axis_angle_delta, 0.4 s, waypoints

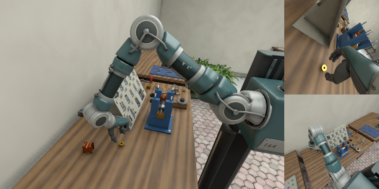R 5 -548 825, -1 19 -98, -96 28 7, 44, tips 14 17 124, 23 76 125, 6 76 125, -10 41 63, -22 39 57. Base. Camera 531 -389 1362, -86 -11 -49, -17 98 8

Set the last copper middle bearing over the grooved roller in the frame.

position: 6.4 -13.2 3.0; rotation: 0.42 -0.20 0.88 25.2; gripper: 4.4; middle: 0.0 0.0 0.0; ring: 0.0 -0.1 0.3; little: 0.1 0.0 0.2
base: 0.0 0.0 0.0
